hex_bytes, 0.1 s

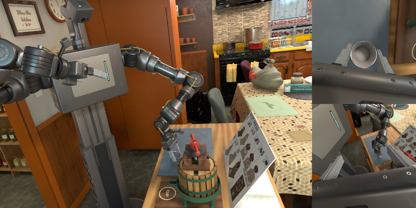R -263 149 760, 38 46 80, 91 -7 -40, 110. L 16 697 992, 25 95 -17, -46 -3 -89, 57. Base. Camera 1546, -5 35 93, 99 14 0

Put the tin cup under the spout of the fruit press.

8008008008008008000008049367FB7CB8318A1894800800800
